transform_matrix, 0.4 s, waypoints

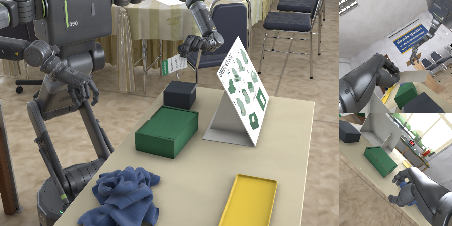R 458 -204 183, 12 13 -98, 66 73 18, 38, tips 15 20 124, 24 74 125, 6 73 125, -10 40 66, -22 39 60. L 339 312 198, 29 -84 -47, -15 45 -88, 0, tips 15 -42 123, 23 -52 125, 5 -53 125, -10 -43 56, -22 -42 51. Base. Camera 1759 -836 869, -71 54 -46, 60 80 0
right matrix: -0.740 0.662 0.120 0.458 0.672 0.729 0.130 -0.204 -0.002 0.176 -0.984 0.183; gripper: 0.038; thumb: 0.015 0.020 0.124; index: 0.024 0.074 0.125; middle: 0.006 0.073 0.125; ring: -0.010 0.040 0.066; little: -0.022 0.039 0.060
left matrix: -0.947 -0.147 0.287 0.339 -0.322 0.446 -0.835 0.312 -0.005 -0.883 -0.469 0.198; gripper: 0.000; thumb: 0.015 -0.042 0.123; index: 0.023 -0.052 0.125; middle: 0.005 -0.053 0.125; ring: -0.010 -0.043 0.056; little: -0.022 -0.042 0.051
base: 0.000 0.000 0.000

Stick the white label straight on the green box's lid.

right matrix: -0.740 0.662 0.121 0.457 0.673 0.728 0.132 -0.204 0.000 0.179 -0.984 0.184; gripper: 0.037; ring: -0.010 0.040 0.065; little: -0.021 0.039 0.060
left matrix: -0.947 -0.148 0.287 0.339 -0.323 0.445 -0.835 0.312 -0.004 -0.883 -0.469 0.198; thumb: 0.015 -0.053 0.119; index: 0.022 -0.045 0.123; middle: 0.006 -0.048 0.122
base: 0.028 -0.099 0.220
